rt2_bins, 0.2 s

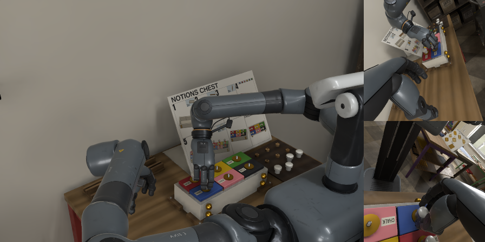R 496 -2 119, 0 0 -100, -83 56 0, 23, tips 17 26 124, 25 66 125, 6 66 125, -13 40 66. L 438 260 209, 1 0 -100, -52 85 0, 66, tips 17 -6 124, 27 -88 125, 6 -88 125, -13 -40 67. Base. Camera -333 623 936, 73 -47 -50, -54 -84 0

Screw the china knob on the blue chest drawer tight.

0 128 128 128 128 128 121 237 129 132 127 128 126 128 128 127 127 128 128 126 128 128 128 128 128 128 80 128 128 128 128 128 128 128 128 128 128 128 128 128 128 128
